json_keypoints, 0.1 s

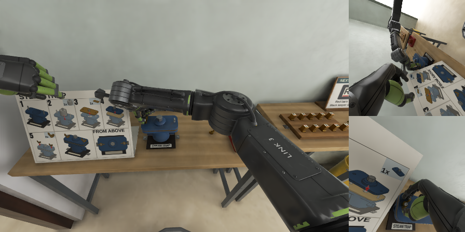R 542 123 139, -1 0 -100, 96 -29 -1, 21, tips 8 28 124, 23 62 126, 8 66 126, -10 40 66, -21 39 59. L 423 325 345, 58 1 -81, -1 100 0, 20, tips 15 -22 125, 15 -71 125, 7 -44 74, -10 -40 66, -22 -39 59. Base. Head -2 43. Camera 106 2 559, 73 -3 -68, -4 -100 0
{"right": {"points": [542.5, 122.5, 258.7, 522.2, 128.8, 138.9, 561.3, 117.2, 138.6], "thumb": [7.9, 28.3, 124.2], "index": [23.3, 62.3, 125.8], "middle": [8.1, 65.9, 126.5], "ring": [-9.6, 39.9, 66.3], "little": [-21.2, 38.9, 59.3]}, "left": {"points": [353.0, 324.5, 442.2, 422.8, 345.3, 344.8, 423.2, 305.4, 344.8], "thumb": [15.0, -22.3, 124.7], "index": [15.1, -70.8, 125.3], "middle": [6.6, -43.6, 74.1], "ring": [-10.2, -39.9, 66.3], "little": [-21.5, -38.9, 59.4]}, "base": [0.0, 0.0, 0.000], "head": [-0.035, 0.752]}

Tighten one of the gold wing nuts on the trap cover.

{"right": {"points": [543.1, 119.8, 258.5, 529.5, 125.2, 138.7, 553.2, 115.6, 138.3], "thumb": [28.2, 38.7, 121.7], "index": [23.8, 62.1, 126.1], "middle": [5.0, 54.4, 122.0], "ring": [-9.7, 40.0, 66.6], "little": [-21.3, 39.0, 59.5]}, "left": {"points": [352.8, 324.3, 442.4, 422.6, 344.9, 345.0, 423.0, 305.2, 345.0], "index": [15.5, -71.0, 125.2], "middle": [6.6, -43.7, 74.3], "ring": [-10.3, -39.9, 66.5], "little": [-21.5, -39.3, 59.4]}, "base": [-0.1, -0.1, 0.000], "head": [-0.036, 0.751]}
